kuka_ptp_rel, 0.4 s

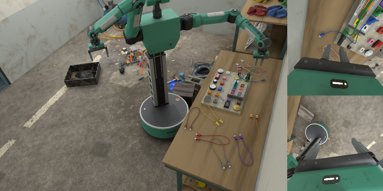R joints 153 -10 103 123 32 64 89, 262 -537 510, 0 0 -100, 0 -100 0, 110. L joints 88 81 -103 74 93 -78 -36, 496 713 204, -5 1 -100, -49 -87 1, 30. Torso joints 774. Base. Camera 1817 -521 1471, -72 12 -68, 28 95 -12

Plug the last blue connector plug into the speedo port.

L: PTP_REL {A1 -3.45, A2 -9.43, A3 -4.36, A4 -13.85, A5 -11.62, A6 0.12, A7 -23.94}
